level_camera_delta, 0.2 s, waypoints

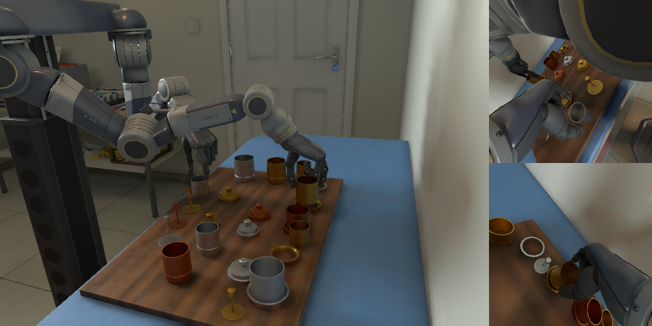R 136 375 818, 0 100 0, 100 0 -1, 33, tips 15 13 125, 15 78 125, 6 44 68, -10 41 61, -21 40 55. L -143 373 920, -1 100 0, -64 0 77, 40, tips 15 -9 124, 15 -85 126, 6 -43 74, -10 -40 66, -21 -39 60. Base. Camera 458, -2 36 93, 100 5 0

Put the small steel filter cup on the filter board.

R500500499500500500485t500505500i500495500m500500501r500499501l500500500 L500500499t500500500i500500500m500500499r500500500l500500500
